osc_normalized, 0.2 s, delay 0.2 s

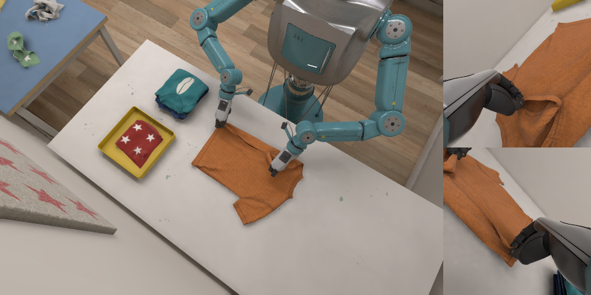R 509 -158 32, 8 1 -100, 99 14 8, 0, tips 16 43 122, 21 57 125, 4 56 124. L 570 141 45, 9 -1 -100, -99 12 -9, 0, tips 17 -45 122, 21 -57 125, 4 -53 124. Base. Camera 935 183 1196, -26 -23 -94, -56 83 -5

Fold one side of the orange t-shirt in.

[0.002, 0.000, -0.005, 0.000, 0.000, 0.000, 1.00, 0.000, 0.000, 0.000, 0.000, 0.000, 0.000, 0.000, 0.000, 0.000, 0.013, -0.001, -0.009, 0.000, 0.000, 0.000, 1.00, 0.000, 0.000, 0.000, 0.000, 0.000, 0.000, 0.000, 0.000, 0.000, 0.000, 0.000, 0.000]
